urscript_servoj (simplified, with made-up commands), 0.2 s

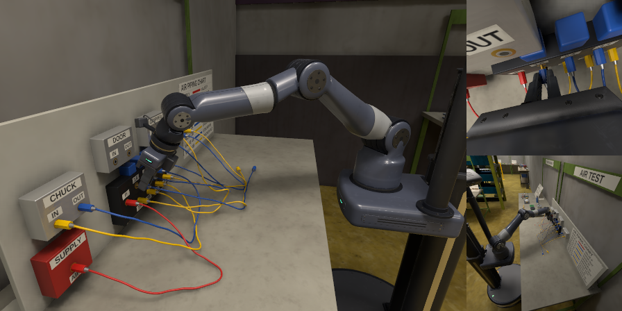R joints -33 65 30 -18 61 38, 714 355 126, 49 -1 -87, 1 -100 1, 13. Torso joints 505. Base. Camera 348 935 458, 20 -91 -37, -98 -22 0
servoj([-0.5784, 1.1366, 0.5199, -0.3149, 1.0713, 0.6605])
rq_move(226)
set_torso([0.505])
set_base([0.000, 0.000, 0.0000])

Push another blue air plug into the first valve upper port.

servoj([-0.5743, 1.1482, 0.4967, -0.3133, 1.0746, 0.6532])
rq_move(255)
set_base([0.000, 0.000, -0.0001])
